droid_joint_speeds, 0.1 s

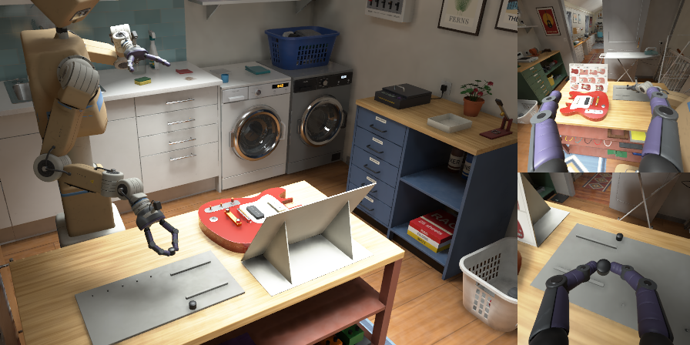R joints -30 1 35 109 21 -41 113, 176 -644 110, 31 -73 -60, -92 -40 1, 15, tips 0 -17 145, 0 15 146. L joints 66 24 -44 139 -57 -21 -165, 295 -60 524, 21 -95 -21, -98 -21 0, 126, tips 0 75 146, 0 -74 147. Torso joints 685. Base. Camera -118 -1797 979, 40 79 -46, 90 -44 3

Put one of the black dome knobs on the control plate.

[-0.10, 0.02, -0.38, 0.17, -0.37, 0.21, -0.11, 0.99, 0.000, 0.000, 0.000, 0.000, 0.000, 0.000, -0.01, 0.00, 0.00, 0.00, 0.00, 0.00, -0.01, 0.00, 0.000, 0.000, 0.000, 0.000, 0.000, 0.000, 0.003, 0.000, 0.000, 0.00]
